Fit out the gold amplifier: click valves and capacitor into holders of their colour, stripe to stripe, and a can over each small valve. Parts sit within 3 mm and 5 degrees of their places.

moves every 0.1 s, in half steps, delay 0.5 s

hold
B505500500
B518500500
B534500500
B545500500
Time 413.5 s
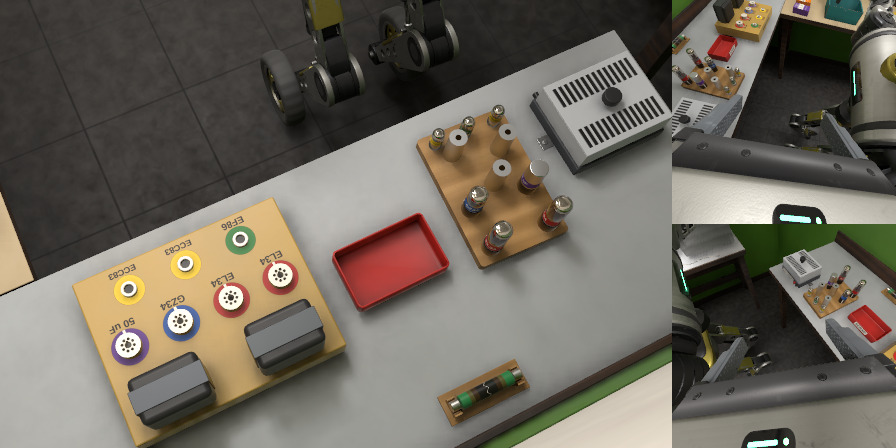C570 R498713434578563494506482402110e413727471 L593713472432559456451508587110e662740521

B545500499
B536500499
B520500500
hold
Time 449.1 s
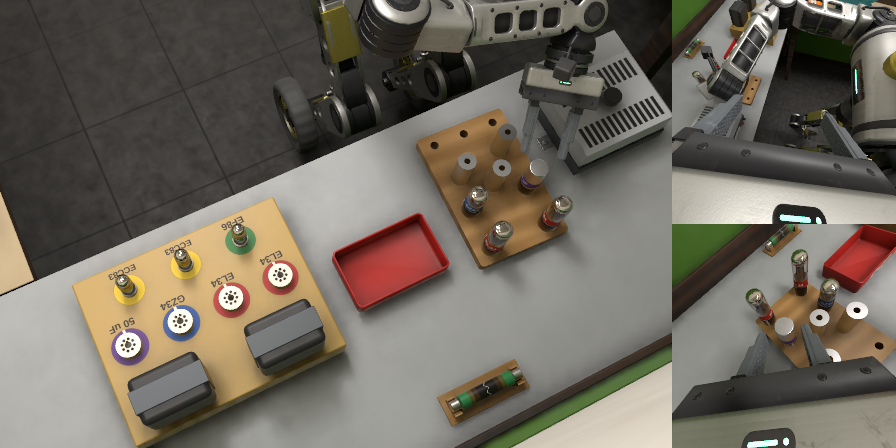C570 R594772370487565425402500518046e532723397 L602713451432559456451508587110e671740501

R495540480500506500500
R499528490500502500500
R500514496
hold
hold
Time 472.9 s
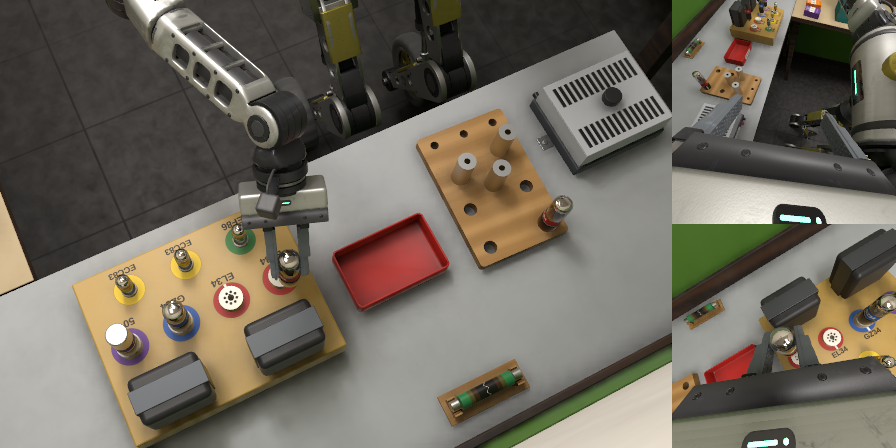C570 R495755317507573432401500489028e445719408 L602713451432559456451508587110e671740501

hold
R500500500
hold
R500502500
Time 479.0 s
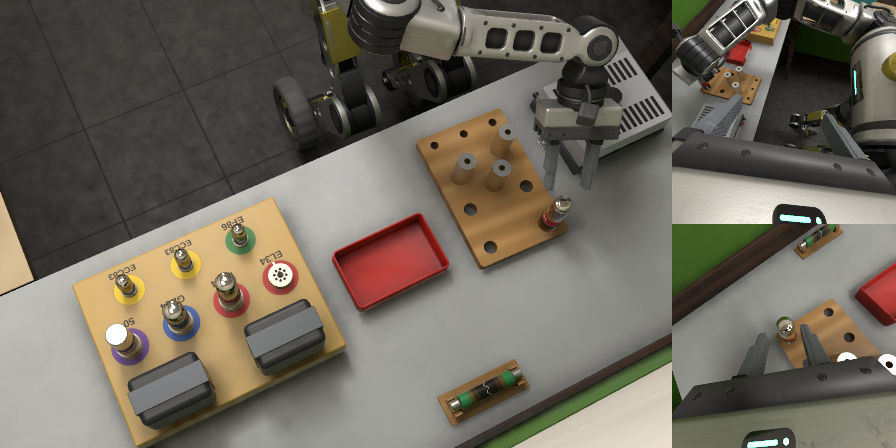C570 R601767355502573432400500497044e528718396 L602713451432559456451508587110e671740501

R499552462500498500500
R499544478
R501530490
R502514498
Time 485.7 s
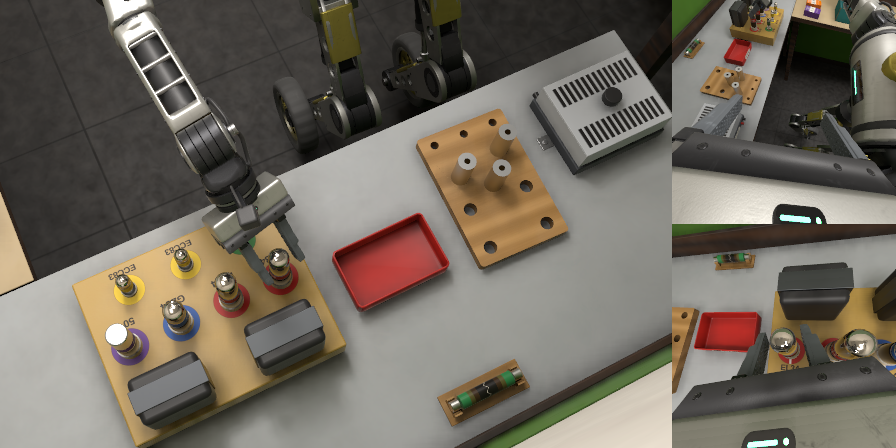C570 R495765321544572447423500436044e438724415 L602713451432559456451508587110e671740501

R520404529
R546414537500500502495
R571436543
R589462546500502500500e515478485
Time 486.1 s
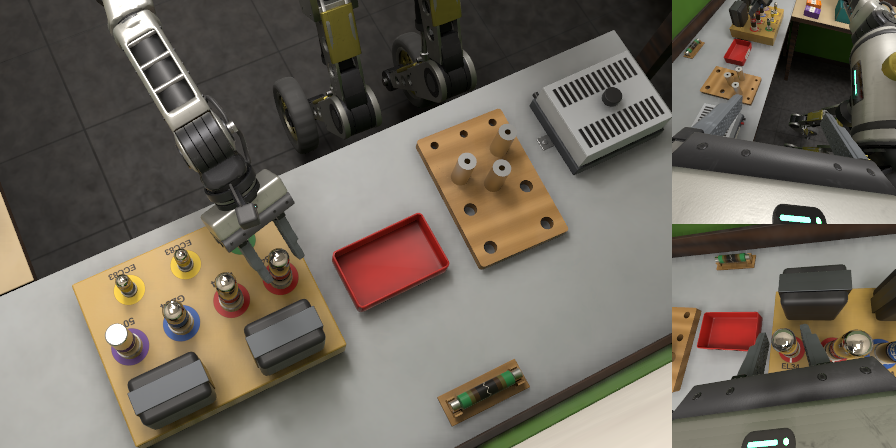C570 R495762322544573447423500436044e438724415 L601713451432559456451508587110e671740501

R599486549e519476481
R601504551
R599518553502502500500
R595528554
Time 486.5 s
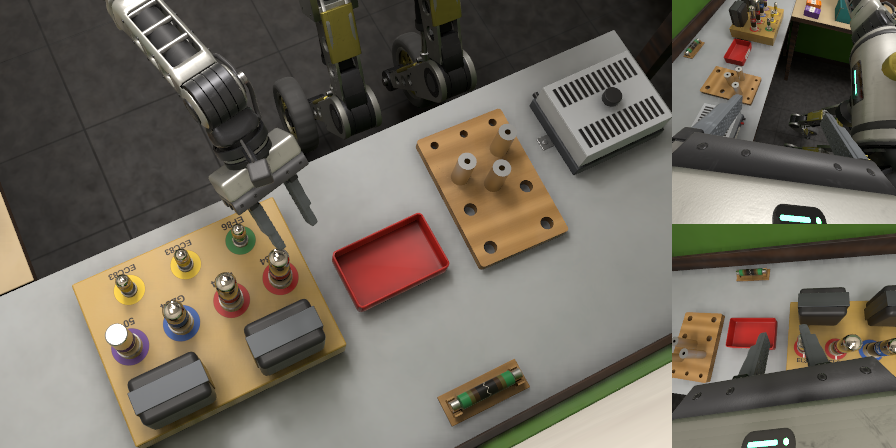C570 R502743329543573447423500436039e438721416 L601713451432559456451508587110e671740501

R588540558
R582550560500502500500
R576558561e538492470
R572564561502502500500
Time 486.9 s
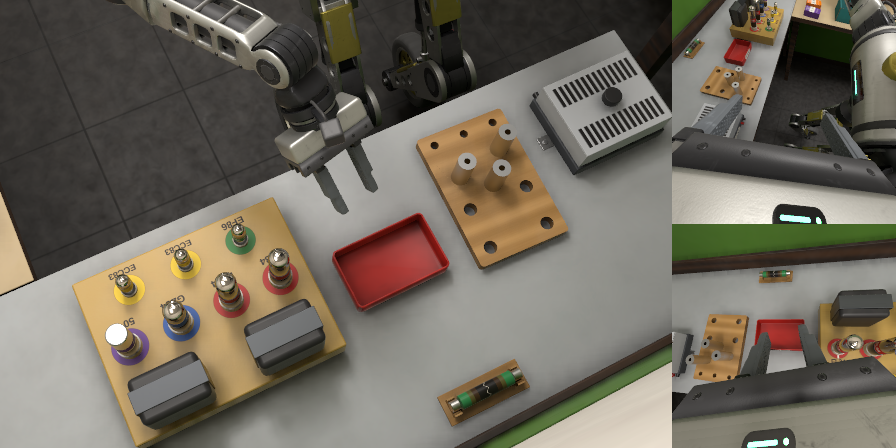C570 R522741340543573447422500437039e442717412 L602713451432559456451508587110e671740501

R566566561
R562568560
R560566558
R553560550500502498500
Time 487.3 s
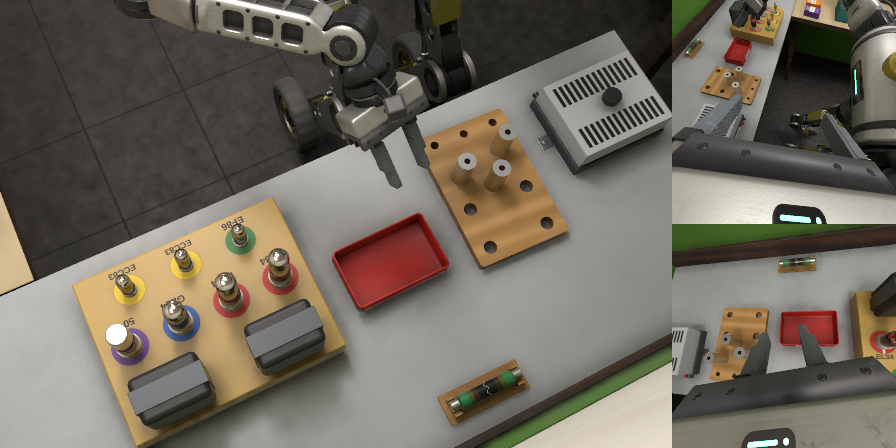C570 R541750352541573446421499439039e449715406 L601713451432559456451508587110e671740501

R542552539
R528536528e537508482
R513516513e518498493
Re504498498
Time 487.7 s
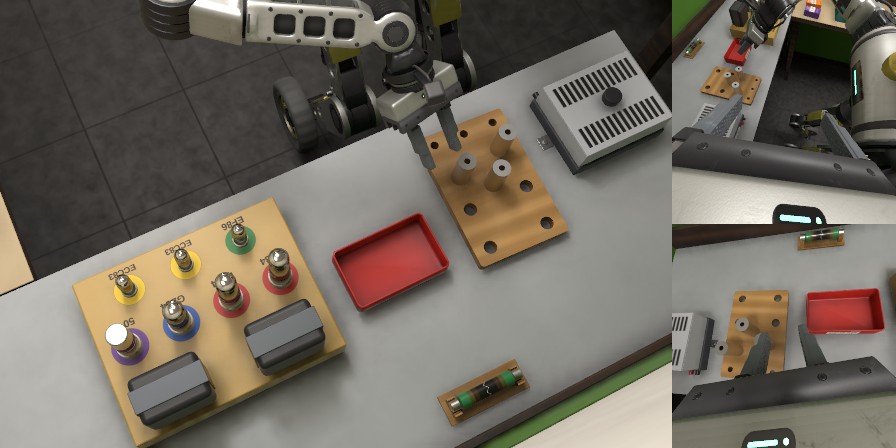C570 R555764366541574446421500439039e459716398 L601713451432559456451508587110e671740501

hold
hold
hold
R513522481 Le501500492
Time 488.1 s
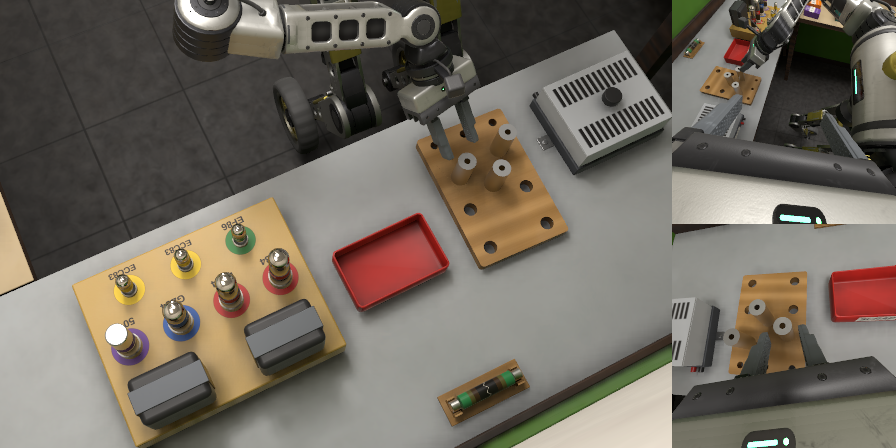C570 R563773373541573446420500440039e470719393 L602713451432559456451508587110e671739501

R524544466
R522554469
R513544483
R505530492
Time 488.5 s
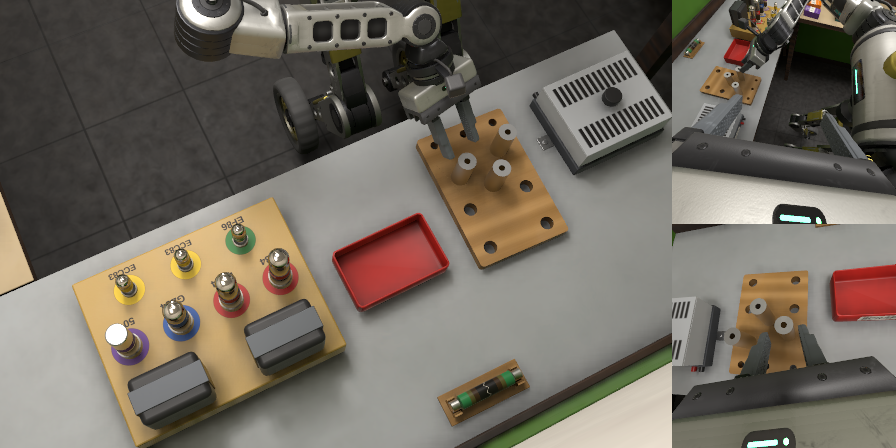C570 R563774373541573446420500440039e470719393 L602713451432559456451508587110e671739502

R502514496
hold
hold
R500500500500500500460
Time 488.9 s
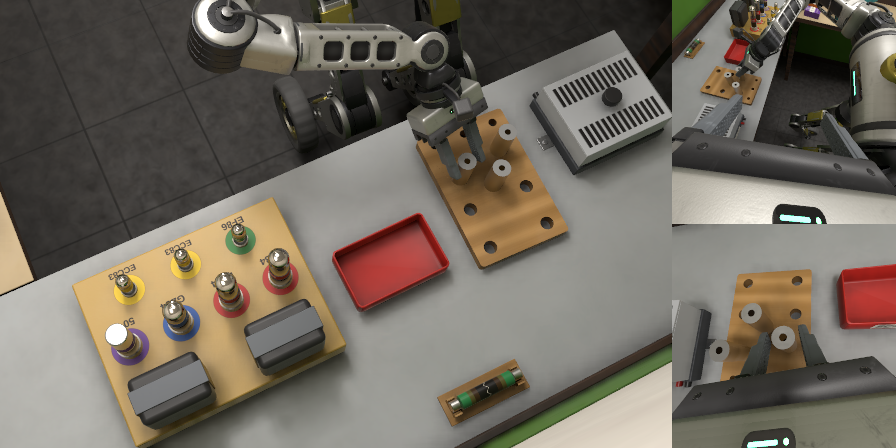C570 R567782368541574446420500440039e474724391 L602713451432559456451508587110e671740501

hold
hold
hold
R498496500
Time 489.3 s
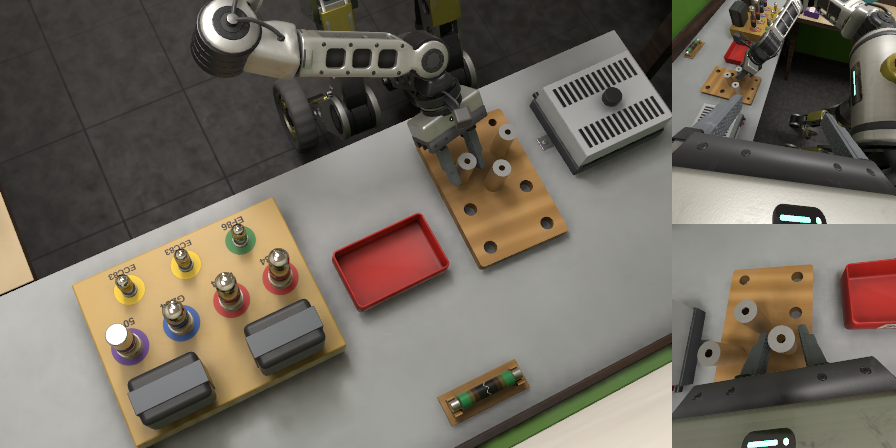C570 R568785367541573446420500440039e475726391 L602713451432559456451508587110e671740501

R488478497
R475456490500502500500
R447448478500508500500e449466521
R424452469500510500500
R410458466500512502500
R406462464500514502500
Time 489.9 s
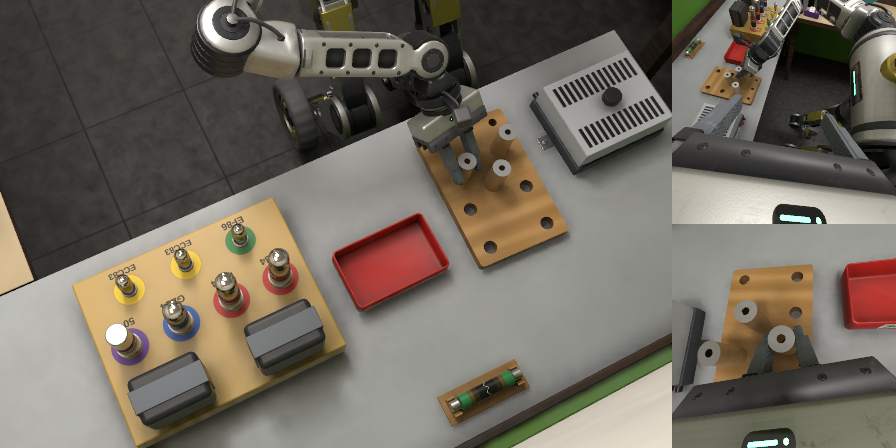C570 R567785367541573446420500440028e475726391 L602713451432559456451508587110e671740501

R404466464500516500500
R402468461500518500500e437496548
R402468461500518500500
R402470461500520500500
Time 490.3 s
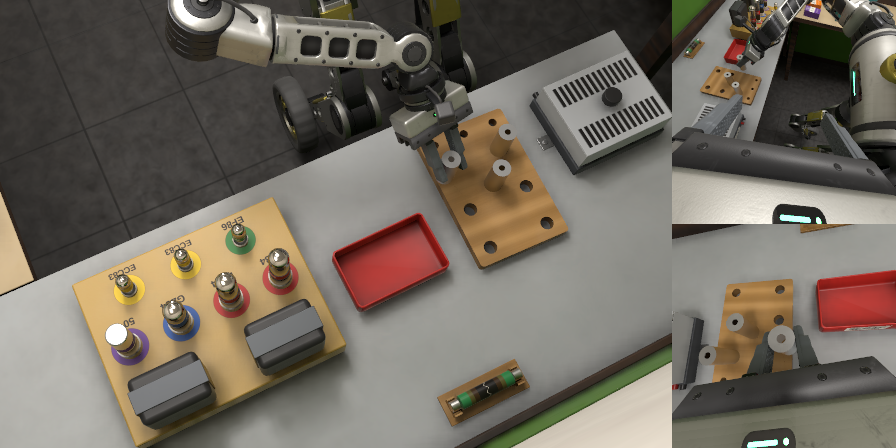C570 R557775363539573444418500443028e465721395 L602713451432559456451508587110e671740501

R400472461500520500500
R400474461500520500500
R400474461500520500500
R400478461500522502500
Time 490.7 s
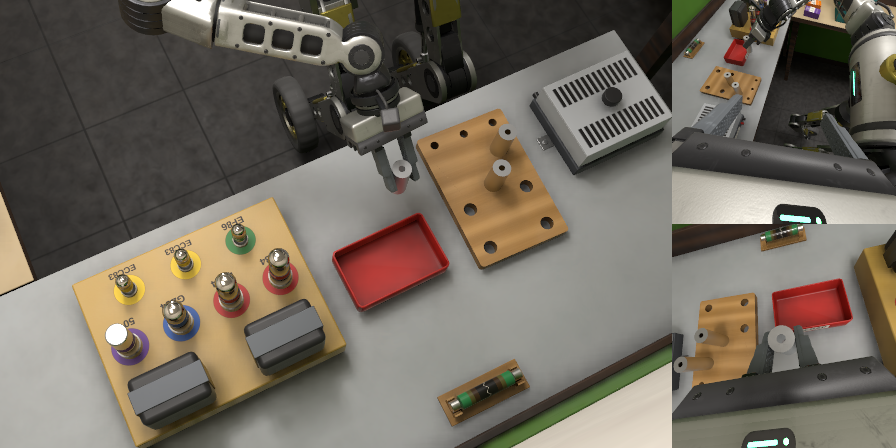C570 R536767355532573440412500453028e449720405 L601713451432559456451508587110e671740501

R400478461500522502500
R400480461500520500500
R398482461500520500500
R398484461500520500500
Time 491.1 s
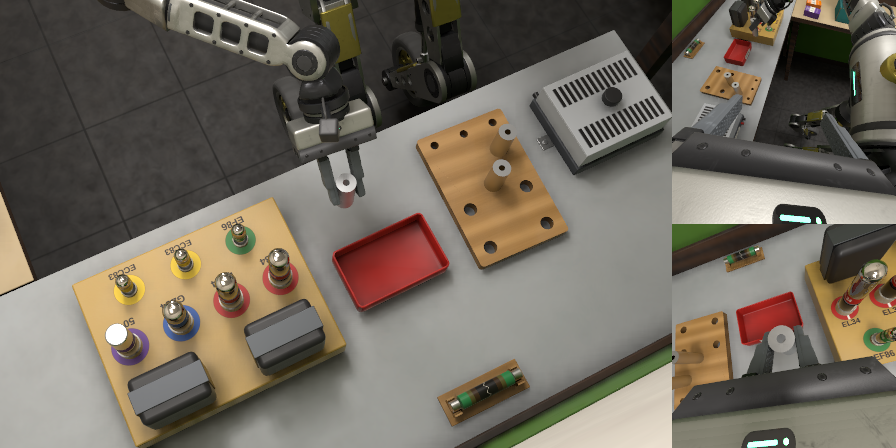C570 R515761346523573436406501466028e438723415 L601713451432559456451508587110e671740501

R398486461500520500500
R398488461500520500500
R398488461500518502500
R398490463500516502500
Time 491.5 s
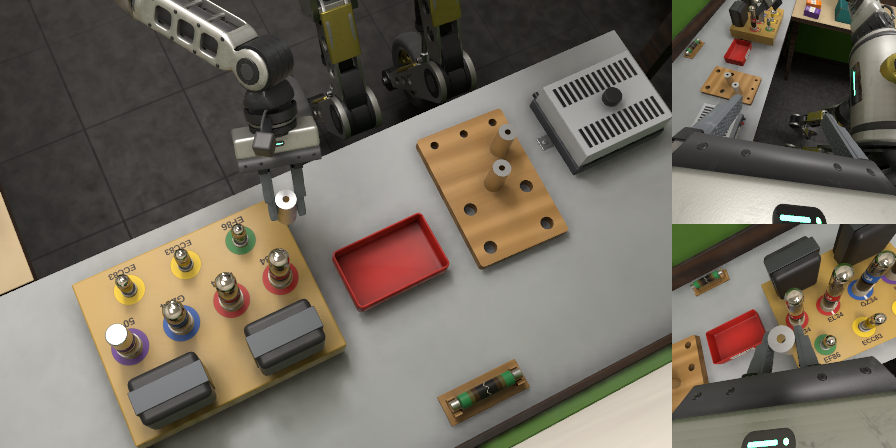C570 R494756338513574434402500481028e433725422 L602713451432559456451508587110e671740501

R400494463498516500500
R402500463498516500500
R410508466500512500500
R422516471500508502500
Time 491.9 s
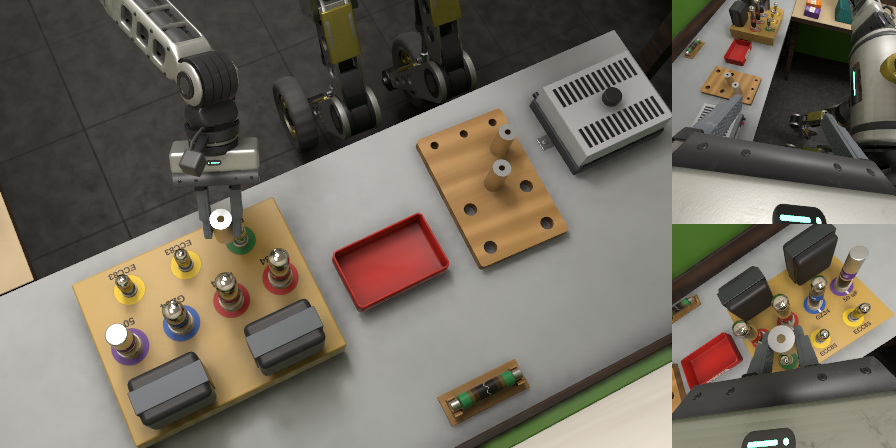C570 R472753329503574433400501496028e431726426 L602713451432559456451508587110e671740501

R445528478500506502500
R469534488
R486522495498502500500
R496508500
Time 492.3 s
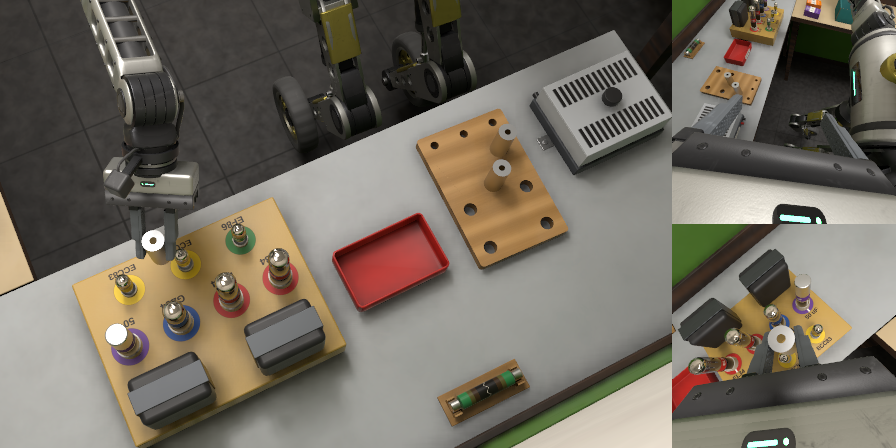C570 R450752321495574433400501507028e431726425 L601713451432559456451508587110e671740501

hold
hold
R500518500
R500538500
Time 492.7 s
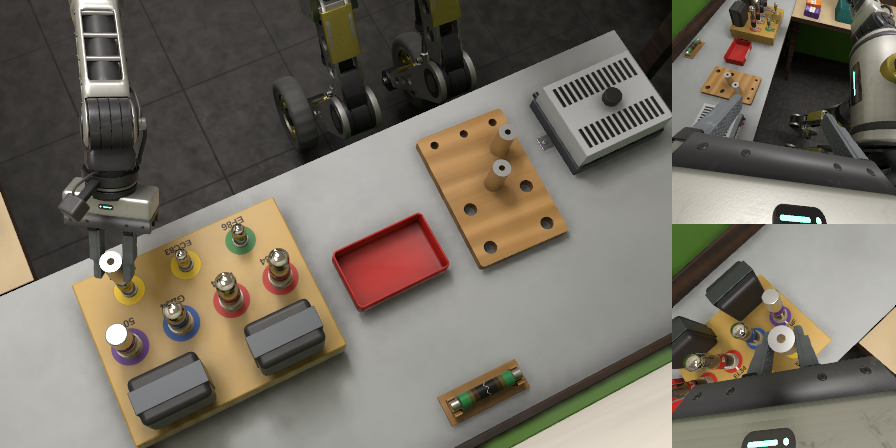C570 R438758316492574433401500512028e432726424 L601713451432559456451508587110e671740501

R500550500
R500550500
R500546500
R500542500
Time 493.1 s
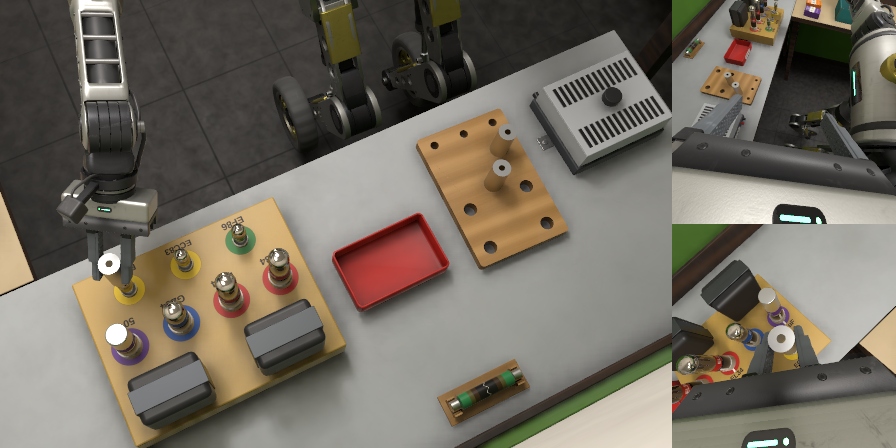C570 R437759316492573433401500512028e432726424 L602713451432559456451508587110e671740501

R500530500
R500520500
R500510500
hold
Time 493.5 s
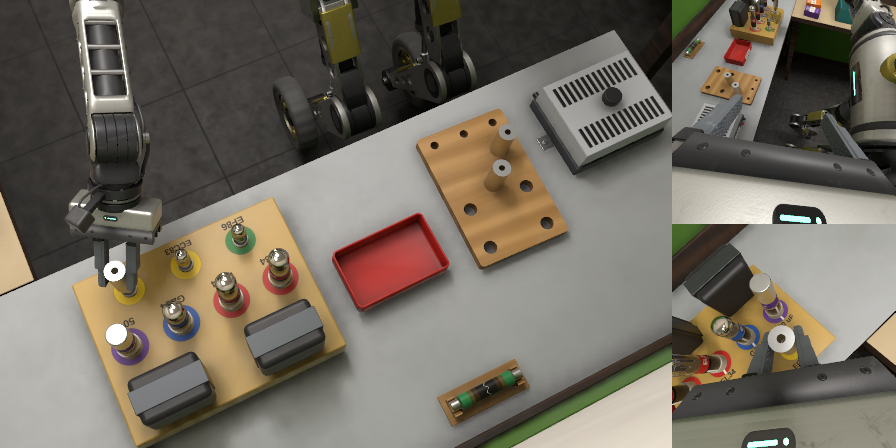C570 R437768316492573433401500512028e432727424 L602713451432559456451508587110e671740501

hold
hold
R500514500
R500530500
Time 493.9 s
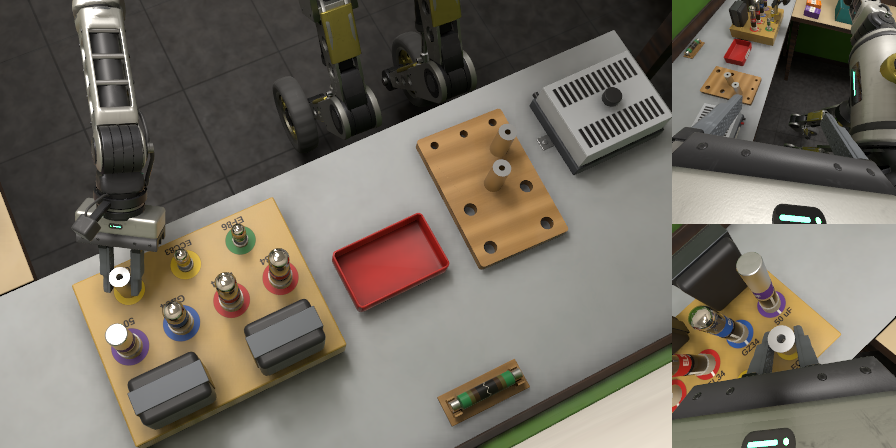C570 R437775316492573433401500512028e432728424 L601713451432559456451508587110e671740501

R500544500
R500558500
R500560500
R500556502
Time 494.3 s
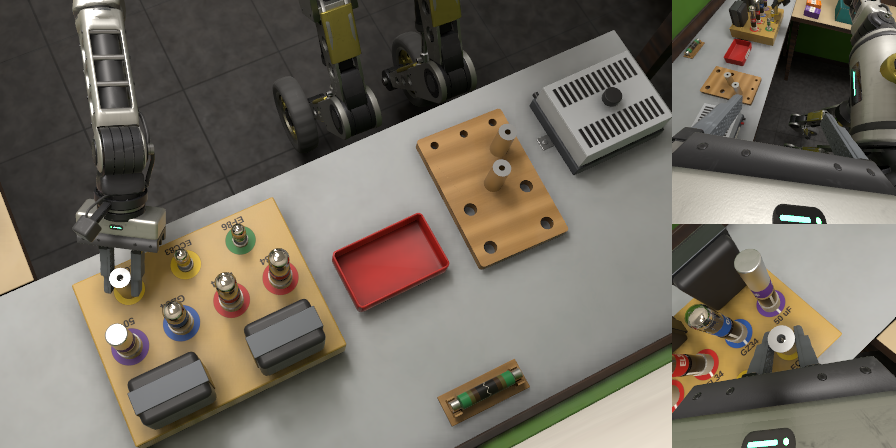C570 R437776316492573432401500512028e432728424 L601713451432559456451508587110e671740501

R500540502
R502524502
R502510502
R502498502
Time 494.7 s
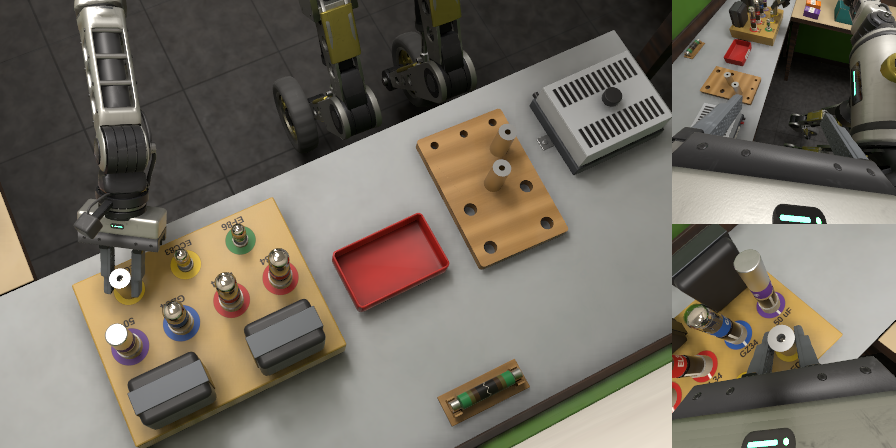C570 R437776316491570429401500513028e432728424 L602713453432559456451509587110e671740501

R502494500
hold
hold
R502494500502498500512
